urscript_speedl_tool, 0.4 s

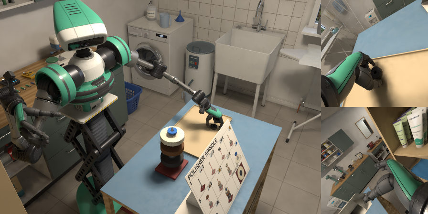R -360 557 684, 95 32 -3, -4 3 -100, 96, tips 15 -12 123, 21 106 124, 4 106 125, -13 107 122, -28 104 102. L 303 1050 1267, 1 100 0, -99 1 11, 34, tips 15 -13 124, 15 -81 125, 6 -43 75, -10 -41 66, -22 -39 59. Base. Camera 1076, -1 58 81, 100 2 0

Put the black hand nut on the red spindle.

speedl(in_tool([0.000, 0.000, 0.000, 0.00, 0.00, 0.00]), a=5) # right
rq_move(0) # right
set_thumb([0.000, 0.000, 0.000]) # right
set_index([0.000, 0.000, 0.000]) # right
set_middle([0.000, 0.000, 0.000]) # right
set_ring([0.000, 0.000, 0.000]) # right
set_little([0.000, 0.000, 0.000]) # right
speedl(in_tool([0.000, 0.000, 0.000, 0.00, 0.00, 0.00]), a=5) # left
rq_move(191) # left
set_thumb([0.000, -0.014, 0.000]) # left
set_index([0.000, 0.017, 0.000]) # left
set_middle([0.000, 0.000, 0.000]) # left
set_ring([0.000, 0.000, 0.000]) # left
set_little([0.000, 0.000, 0.000]) # left
set_base([0.000, 0.000, 0.000])
